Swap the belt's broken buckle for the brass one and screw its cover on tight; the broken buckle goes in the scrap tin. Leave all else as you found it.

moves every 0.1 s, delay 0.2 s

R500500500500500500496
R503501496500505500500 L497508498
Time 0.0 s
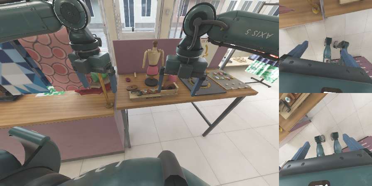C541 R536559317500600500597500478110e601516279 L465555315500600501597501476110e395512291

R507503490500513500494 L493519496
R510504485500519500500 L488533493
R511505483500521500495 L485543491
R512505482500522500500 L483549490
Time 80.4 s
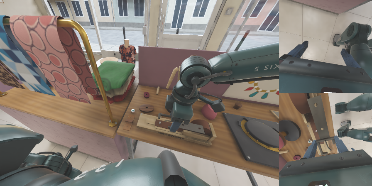C541 R537582296500600500477500403057e603502270 L427656265500600500597500476110e375546264

R535500469e533507461
R530500473e528509464
R523500480e521509471
R515500487e514507480
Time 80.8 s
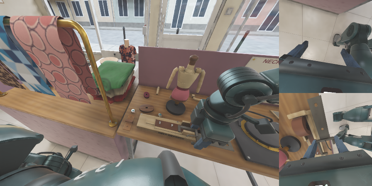C541 R553582283500600500477500403057e619503254 L426656265500600500597500476110e375546264

R508500493e507503489
R502500498500500500500e502500496
hold
hold
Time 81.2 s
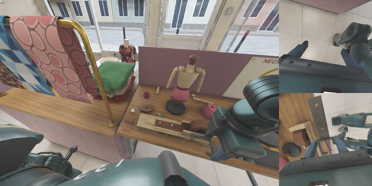C541 R560582277500600500477500403057e625506245 L426656265500600500597500476110e375546264

hold
B500499500
B500498500
B500496500
B500494500
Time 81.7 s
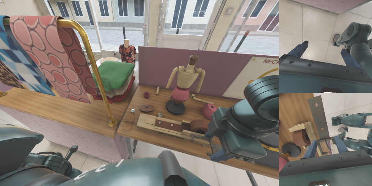C541 R560582277500600500477500403057e625506245 L427656265500600500597500476110e375546264

B499492500
B499491500
B499489500
B499487500
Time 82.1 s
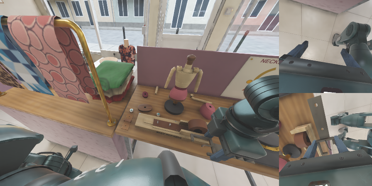C541 R560582277500600500477500403057e625506245 L426656265500600500597500476110e375546264

B499486500
B499484500
B499482500
B499481500
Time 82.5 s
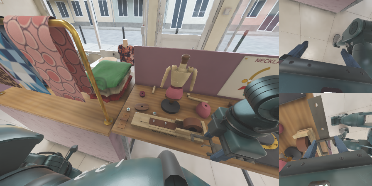C541 R560582277500600500477500403057e625506245 L426656265500600500597500476110e375546265

B499480500
B499478500
B498476500
B498475500
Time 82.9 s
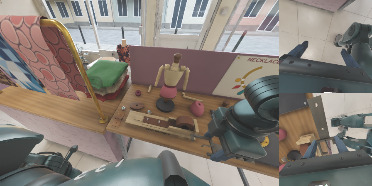C541 R560582277500600500477500403057e624506245 L427656265500600500597500476110e374546265

B498474500
B499472500
B499470500
B498469500
